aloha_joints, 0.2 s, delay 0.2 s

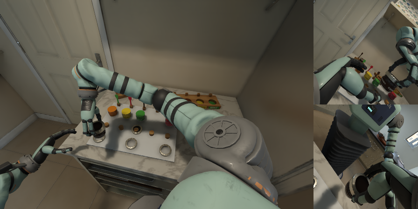R joints 58 38 -32 87 153 -137 -22, 437 -135 191, -1 0 -100, -65 76 0, 51, tips 14 5 105, 18 69 105, 4 69 105. L joints 40 20 -35 71 139 -57 18, 484 -46 149, -50 -86 -3, -86 50 0, 68, tips 13 1 104, 18 -80 105, 4 -80 105. Torso joints 333. Base. Head -48 41. Camera 76 -62 589, 47 -56 -68, -74 -67 4
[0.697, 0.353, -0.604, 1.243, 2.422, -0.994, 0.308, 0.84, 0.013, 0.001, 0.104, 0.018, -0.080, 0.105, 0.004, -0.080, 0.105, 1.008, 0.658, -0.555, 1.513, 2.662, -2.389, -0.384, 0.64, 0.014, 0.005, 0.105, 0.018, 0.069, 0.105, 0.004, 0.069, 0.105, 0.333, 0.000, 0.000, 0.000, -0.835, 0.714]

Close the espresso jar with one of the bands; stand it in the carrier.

[0.664, 0.265, -0.682, 1.349, 2.238, -0.813, 0.348, 0.85, 0.013, 0.001, 0.105, 0.018, -0.080, 0.105, 0.004, -0.080, 0.105, 1.047, 0.616, -0.608, 1.465, 2.666, -2.395, -0.455, 0.45, 0.015, 0.029, 0.102, 0.017, 0.054, 0.103, 0.003, 0.062, 0.104, 0.332, 0.000, 0.000, 0.000, -0.834, 0.714]
